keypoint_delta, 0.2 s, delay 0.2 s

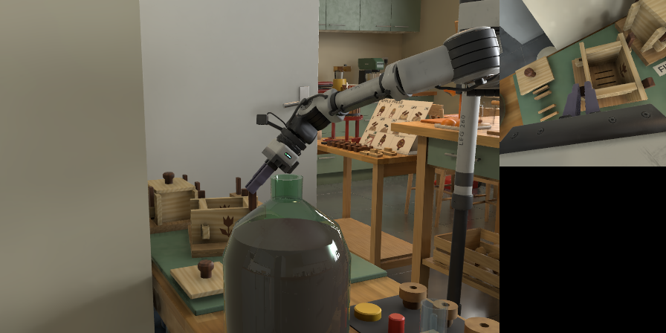R 3 271 1195, -66 74 -10, -16 0 99, 9. Base. Camera 432, 0 18 98, 100 1 0

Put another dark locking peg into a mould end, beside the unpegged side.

R500511500498499509501499490 B500500500
